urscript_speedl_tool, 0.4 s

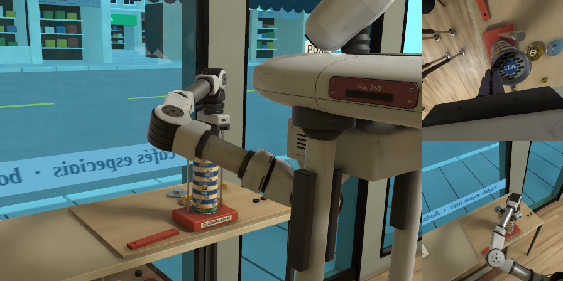R 9 328 1354, 0 100 0, -58 0 81, 4. Base. Camera 583, 0 21 98, 100 -1 0

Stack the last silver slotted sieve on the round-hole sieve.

speedl(in_tool([-0.001, 0.000, 0.003, 0.00, 0.00, 0.00]), a=5)
rq_move(207)
set_base([0.000, 0.000, 0.000])
